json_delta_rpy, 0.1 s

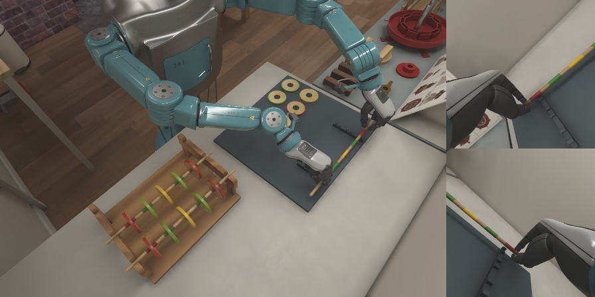R 789 11 48, 42 6 -91, 90 13 42, 0, tips 15 35 124, 17 54 125, 6 44 67. L 757 267 48, -1 0 -100, -99 -14 1, 0, tips 15 -35 125, 16 -54 126, 6 -44 67. Base. Camera 921 -379 742, -47 30 -83, 62 78 -7

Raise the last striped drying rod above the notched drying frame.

{"right": {"position": {"x": -5.7, "y": -7.7, "z": 13.0}}, "left": {"position": {"x": -5.7, "y": -8.1, "z": 13.0}}}
